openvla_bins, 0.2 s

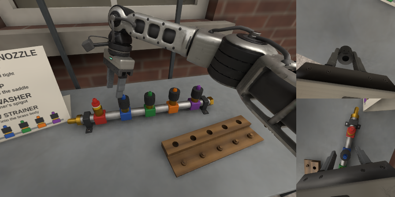R -116 -32 447, -24 84 49, -61 -52 60, 60. L -447 195 304, -1 76 65, 86 -33 39, 40. Base. Camera 1248, 0 -76 -65

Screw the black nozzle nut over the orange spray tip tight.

152 124 131 135 108 102 140 153 104 138 128 106 107 79 128 128 128
